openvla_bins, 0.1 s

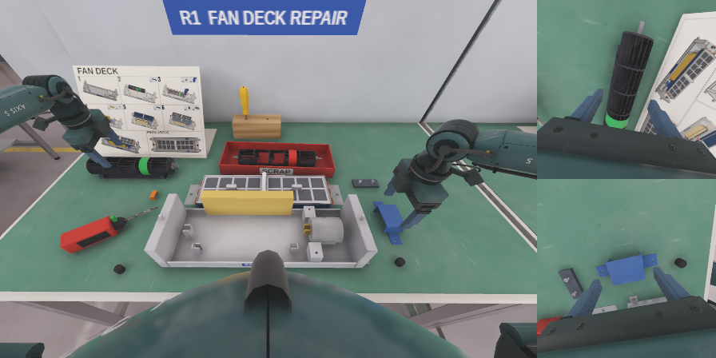R 330 73 514, 1 68 73, 0 73 -68, 90. L -485 -81 621, 2 56 83, -1 -83 56, 78. Base. Head 0 47. Camera 495, 0 -68 -73

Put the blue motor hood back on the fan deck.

128 130 130 128 128 128 208 129 129 129 128 128 128 181 128 128 128 128 128
